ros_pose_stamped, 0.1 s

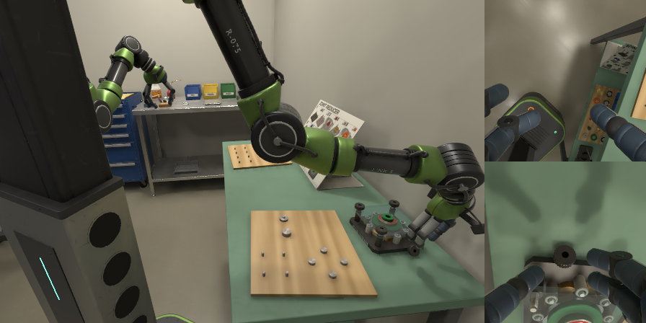R 299 -694 68, 10 17 -98, -70 71 5, 38, tips 0 -28 146, 12 27 147, -12 27 147. L 512 279 307, 18 3 -98, 66 -75 10, 57, tips 0 31 145, 12 -57 147, -12 -29 147. Base. Camera -345 -508 515, 82 40 -41, 42 -91 -3
right_pose: {position: {x: 0.2994, y: -0.6943, z: 0.0682}, orientation: {x: -0.376, y: 0.921, z: 0.060, w: 0.077}}
right_gripper: {position: 0.0379}
right_thumb: {thumb_x: 0.0000, thumb_y: -0.0279, thumb_z: 0.1456}
right_index: {index_x: 0.0115, index_y: 0.0272, index_z: 0.1469}
right_middle: {middle_x: -0.0115, middle_y: 0.0270, middle_z: 0.1469}
left_pose: {position: {x: 0.5123, y: 0.2790, z: 0.3072}, orientation: {x: 0.931, y: 0.355, z: 0.088, w: 0.018}}
left_gripper: {position: 0.0573}
left_thumb: {thumb_x: 0.0000, thumb_y: 0.0310, thumb_z: 0.1455}
left_index: {index_x: 0.0115, index_y: -0.0574, index_z: 0.1469}
left_middle: {middle_x: -0.0115, middle_y: -0.0294, middle_z: 0.1469}
base: {forward: 0.0000, left: 0.0000, turn_left: 0.000}

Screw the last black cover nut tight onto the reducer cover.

right_pose: {position: {x: 0.3003, y: -0.6931, z: 0.0589}, orientation: {x: -0.376, y: 0.921, z: 0.061, w: 0.086}}
right_gripper: {position: 0.0378}
right_thumb: {thumb_x: 0.0000, thumb_y: -0.0279, thumb_z: 0.1458}
right_index: {index_x: 0.0115, index_y: 0.0267, index_z: 0.1472}
right_middle: {middle_x: -0.0115, middle_y: 0.0270, middle_z: 0.1470}
left_pose: {position: {x: 0.5124, y: 0.2791, z: 0.3072}, orientation: {x: 0.931, y: 0.355, z: 0.088, w: 0.018}}
left_thumb: {thumb_x: 0.0000, thumb_y: 0.0312, thumb_z: 0.1455}
left_index: {index_x: 0.0115, index_y: -0.0574, index_z: 0.1470}
left_middle: {middle_x: -0.0115, middle_y: -0.0299, middle_z: 0.1468}
